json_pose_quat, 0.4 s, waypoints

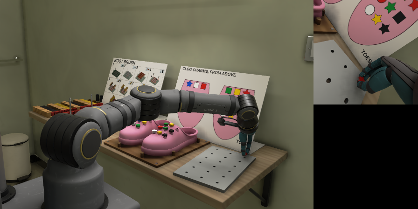R 667 -112 21, 0 0 -100, 98 22 0, 10, tips 12 27 104, 20 49 106, 6 50 105. Base. Camera -238 -530 420, 71 67 -24, 69 -72 3
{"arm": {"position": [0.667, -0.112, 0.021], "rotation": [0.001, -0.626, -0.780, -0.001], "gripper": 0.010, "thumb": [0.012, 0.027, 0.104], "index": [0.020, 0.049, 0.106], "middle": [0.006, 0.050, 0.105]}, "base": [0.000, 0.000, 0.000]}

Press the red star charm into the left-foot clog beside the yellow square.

{"arm": {"position": [0.600, 0.006, 0.098], "rotation": [0.002, -0.724, -0.690, -0.001], "gripper": 0.000, "thumb": [0.014, 0.036, 0.102], "index": [0.019, 0.044, 0.105], "middle": [0.006, 0.046, 0.104]}}
